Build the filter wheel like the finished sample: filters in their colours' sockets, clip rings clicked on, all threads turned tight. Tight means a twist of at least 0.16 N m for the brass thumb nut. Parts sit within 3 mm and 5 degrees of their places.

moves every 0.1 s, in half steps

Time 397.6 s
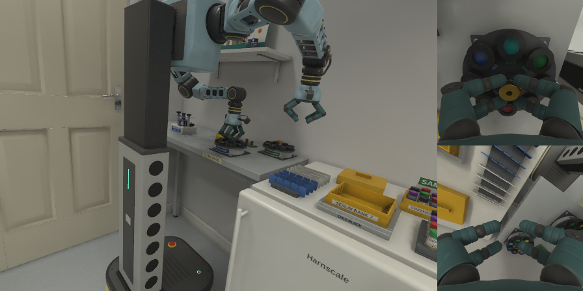C514 R577520440505598517404500528024t518480609i519520609m481520609r481480609e527450372 L523557500500600500429500430008t519512609i519487610m481488609r481512609e462501547

L498500500500510500500t500495500m500505500r500495500
L498500500502512498500t500495500m500505500r500495500
L498500500502526498500t500500499m500505499r500495500
L498498500500542500500t500498498i500504498m500503498r500498498
L498498500500570500500t500496496i500508494m500506494r500495495
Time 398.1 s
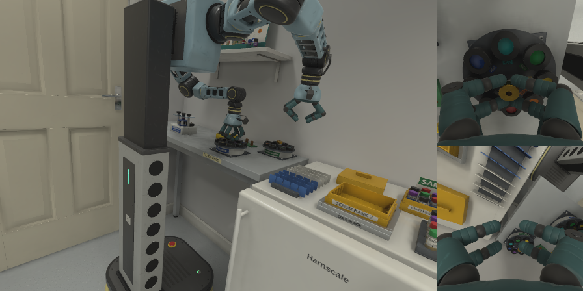C514 R577520440505598517404500528024t518480609i519520609m481520609r481480609e527450372 L523557500500600500418500442003t519508609i519488609m481493609r481506609e463500548

L498498500500592500500t500494496i500509493m500507493r500494494
L498498500500608500500i500507495
L498498500500612500500t500496497i500507496m500507494r500494495
L498496500500604500500t500496496i500507495m500508493r500493494e526468520
L498496500500590500500t500495496i500508494m500509493r500492493
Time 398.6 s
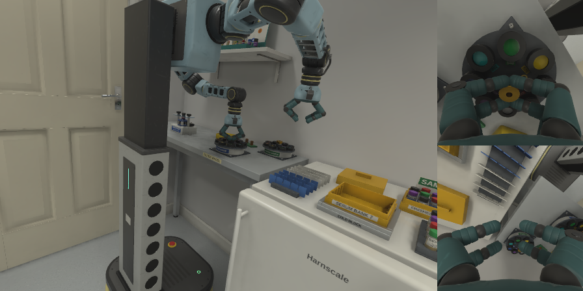C514 R577520440505598517404500528024t518480609i519520609m481520609r481480609e527450372 L523558500501600500400501500000t519505607i519492607m481494608r481506607e467495552

L496496498500576500500
L496496498500564500500t500494496i500508494m500510492r500491493
L496496498500558500500
L496496498500554500500
L496496498500552500500
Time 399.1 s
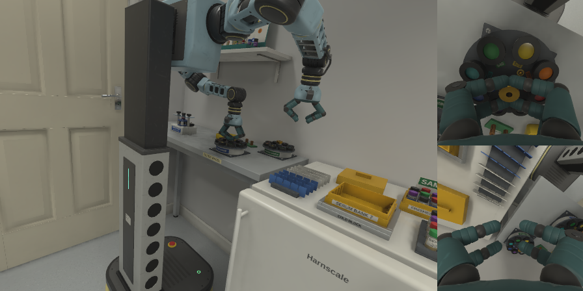C514 R577520440505598517404500528024t518480609i519520609m481520609r481480609e527450372 L523558500501600500410500544000t519505607i519492607m481495608r481506607e469491554

L496496498500552500500t500496497i500507496m500508494r500492495
L496496498500552500500t500495497i500508495m500509494r500491494
L496496498500552500500t500495496i500509494m500510493r500490493
L496496498502552500500
L498496498500552500500t500495496m500510492r500489492
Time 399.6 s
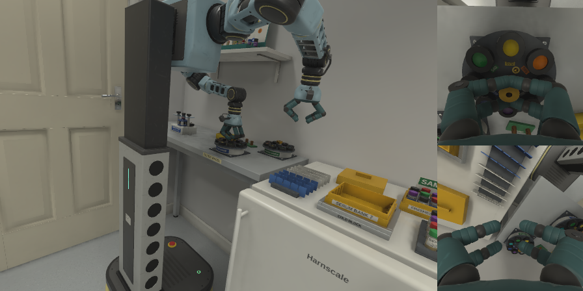C514 R577520440505598517404500528024t518480609i519520609m481520609r481480609e527450372 L523558500500600500433500574000t519502606i519495606m481496608r481506608e471489555

L498496498500552500500t500496497m500510492
L496496498500552500500t500495497i500507495r500491494
L496496498500552500500m500508493e514480505
L496496498502550500500
L496496498500542500500t500497497i500507496m500507494r500491495
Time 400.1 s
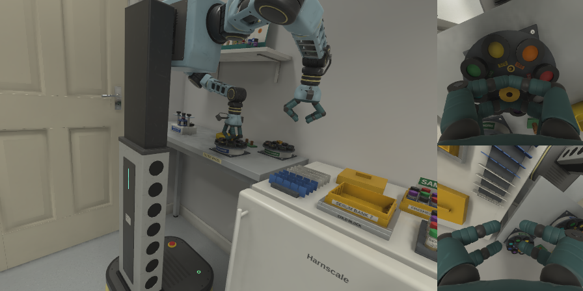C514 R577520440505598517404500528024t518480609i519520609m481520609r481480609e527449372 L523558500500600500462500592000t519502607i519494606m481498608r481504607e473486556

L496498498500532500500i500507496m500507494r500491495
L496498500500498500500t500497498r500491495
Lt500495496i500510494m500509492r500489492
Lm500509491
Lt500499499i500505498m500504496r500494497
